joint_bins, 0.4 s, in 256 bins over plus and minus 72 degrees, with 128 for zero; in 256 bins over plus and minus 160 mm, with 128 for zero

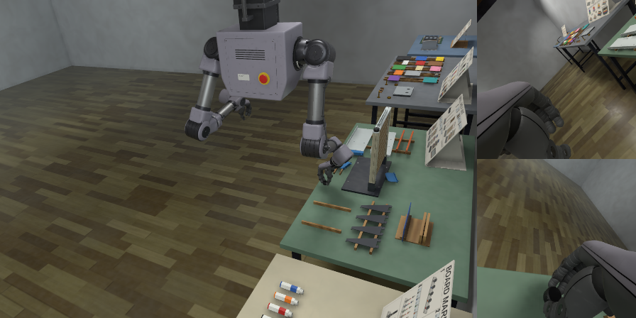R joints -21 1 91 40 -56 -78, 248 -182 33, 0 0 -100, 50 87 0, 17, tips 15 30 124, 22 62 126, 5 62 125, -12 43 56, -28 40 51. L joints -32 10 132 1 -48 1, 350 306 295, 26 10 -96, -96 12 -24, 25, tips 15 -27 124, 22 -67 125, 5 -66 125, -11 -40 66, -27 -38 59. Torso joints 642. Base. Camera -1293 -675 1095, 73 47 -49, 49 -87 -10

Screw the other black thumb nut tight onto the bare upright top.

136 130 139 122 112 139 6 128 128 128 128 128 128 128 128 128 128 128 128 128 128 128 128 128 128 128 128 128 66 128 128 128 128 128 128 128 128 128 128 128 128 128 128 128 128 128 128 128
